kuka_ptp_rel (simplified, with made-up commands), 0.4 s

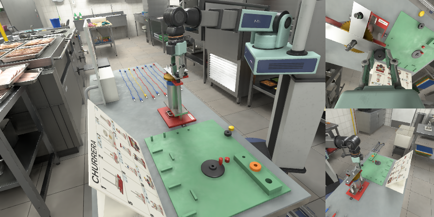R joints -42 99 84 84 0 -99 164, 509 417 266, 0 0 -100, -85 53 0, 29. Torso joints 703. Base. Camera 372 1265 568, 22 -84 -49, -97 -20 -9

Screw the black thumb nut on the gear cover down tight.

PTP_REL {A1 0.00, A2 0.09, A3 0.0, A4 0.0, A5 0.01, A6 -0.10, A7 0.24}
GRIP(43.5)
